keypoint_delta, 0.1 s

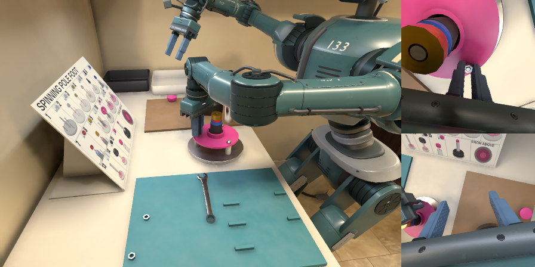R -94 204 879, -42 86 -28, -56 -1 83, 66. L -9 406 685, -1 100 0, -61 -1 -80, 12. Base. Camera 477, 0 52 86, 100 0 0

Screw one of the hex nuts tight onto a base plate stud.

R500500500 L500501501503500512497500484 B500500500
